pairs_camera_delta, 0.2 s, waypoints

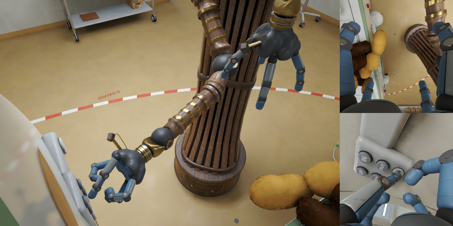R -225 237 712, -70 52 -49, 19 80 57, 11, tips 0 4 177, 35 0 132, 0 34 132, -34 0 132. L 281 -102 749, 0 68 73, -96 -20 18, 195, tips 0 110 179, 110 0 179, 0 -110 179, -110 0 179. Camera 1080, 0 -68 -73

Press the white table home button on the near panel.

R: position x=-4 y=+3 z=+1 rotation rx=+0.1 ry=+0.1 rz=-0.1 grip=+5 thumb thumb_x=+0 thumb_y=-5 thumb_z=+2 index index_x=+0 index_y=+0 index_z=+0 middle middle_x=+0 middle_y=+0 middle_z=+0 ring ring_x=+0 ring_y=+0 ring_z=+0 | L: position x=-2 y=+1 z=+0 rotation rx=+0.0 ry=+0.1 rz=-0.1
